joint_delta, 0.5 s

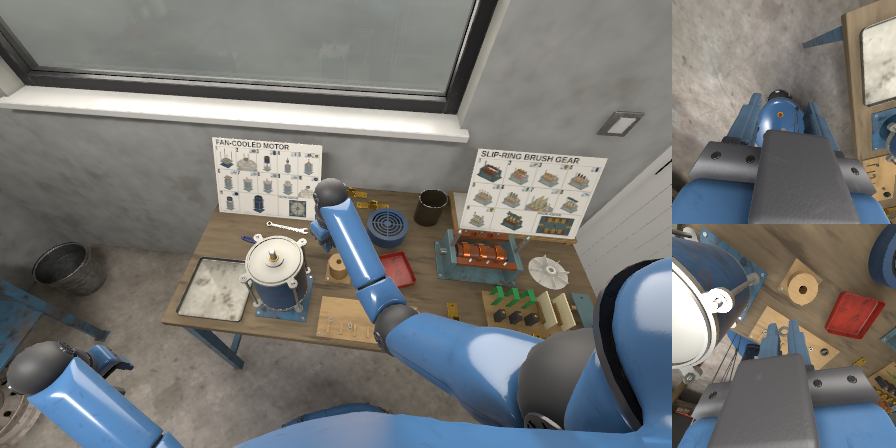R joints -13 23 89 0 -108 -12, 563 -100 238, 6 2 -100, 42 -91 1, 14. L joints 42 -6 122 0 -107 0, 332 442 224, 13 12 -98, 67 -75 0, 58. Torso joints 835. Base. Head -13 53. Camera 102 -16 953, 59 -13 -80, -22 -98 0

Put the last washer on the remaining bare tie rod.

R409654333502510592498 B500500500 E501500
